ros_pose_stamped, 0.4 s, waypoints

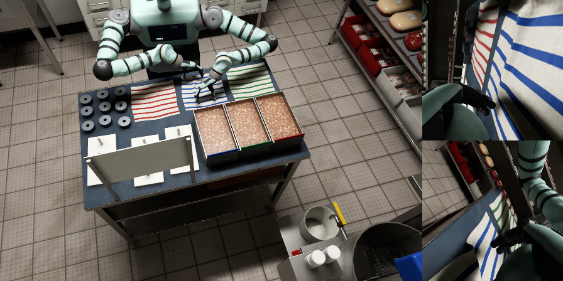R 331 106 880, 28 18 -94, -13 98 15, 77, tips 14 -7 104, 18 83 106, 4 83 106. L 475 155 868, 55 2 -84, -13 99 -6, 67, tips 13 1 105, 18 -79 106, 3 -79 106. Base. Camera 1399 67 2075, -50 6 -87, 12 99 0
right_pose: {position: {x: 0.3308, y: 0.1057, z: 0.8802}, orientation: {x: -0.052, y: 0.984, z: 0.085, w: 0.148}}
right_gripper: {position: 0.0770}
right_thumb: {thumb_x: 0.0144, thumb_y: -0.0069, thumb_z: 0.1040}
right_index: {index_x: 0.0176, index_y: 0.0829, index_z: 0.1056}
right_middle: {middle_x: 0.0037, middle_y: 0.0827, middle_z: 0.1055}
left_pose: {position: {x: 0.4752, y: 0.1549, z: 0.8684}, orientation: {x: -0.072, y: 0.956, z: -0.009, w: 0.285}}
left_gripper: {position: 0.0668}
left_thumb: {thumb_x: 0.0129, thumb_y: 0.0006, thumb_z: 0.1049}
left_index: {index_x: 0.0178, index_y: -0.0790, index_z: 0.1056}
left_middle: {middle_x: 0.0032, middle_y: -0.0787, middle_z: 0.1056}
base: {forward: 0.0000, left: 0.0000, turn_left: 0.000}

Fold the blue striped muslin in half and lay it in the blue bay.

right_pose: {position: {x: 0.3252, y: 0.1215, z: 0.8820}, orientation: {x: -0.055, y: 0.986, z: 0.059, w: 0.148}}
right_gripper: {position: 0.0803}
right_thumb: {thumb_x: 0.0125, thumb_y: -0.0072, thumb_z: 0.1043}
right_index: {index_x: 0.0176, index_y: 0.0865, index_z: 0.1051}
right_middle: {middle_x: 0.0037, middle_y: 0.0858, middle_z: 0.1055}
left_pose: {position: {x: 0.4791, y: 0.1551, z: 0.8696}, orientation: {x: -0.072, y: 0.956, z: -0.009, w: 0.284}}
left_gripper: {position: 0.0761}
left_thumb: {thumb_x: 0.0129, thumb_y: 0.0059, thumb_z: 0.1044}
left_index: {index_x: 0.0178, index_y: -0.0844, index_z: 0.1053}
left_middle: {middle_x: 0.0031, middle_y: -0.0844, middle_z: 0.1051}
